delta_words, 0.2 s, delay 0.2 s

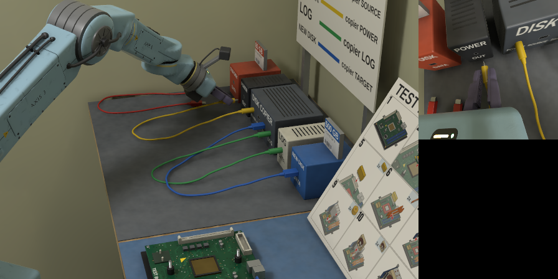R 32 674 1448, 75 64 15, 20 -1 -98, 10. Camera 723, -1 47 88, 100 1 0

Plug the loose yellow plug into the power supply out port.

R right 5 up 1 away 10 ccw 3 close 10
